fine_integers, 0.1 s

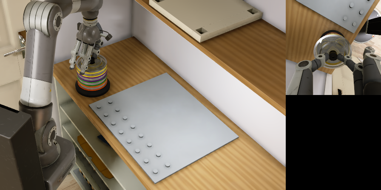R 576 77 166, -3 1 -100, -99 13 3, 22, tips 0 -24 175, 30 103 173, 0 21 177, -30 96 176. Base. Camera -702 -698 1283, 69 28 -67, 41 -91 4
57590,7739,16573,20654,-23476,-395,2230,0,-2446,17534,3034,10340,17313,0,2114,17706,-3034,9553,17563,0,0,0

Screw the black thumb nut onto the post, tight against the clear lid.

57524,7684,16454,19858,-24114,-394,729,0,-1616,17299,3034,10810,16989,0,800,17255,-3034,9515,17580,3,-1,-2
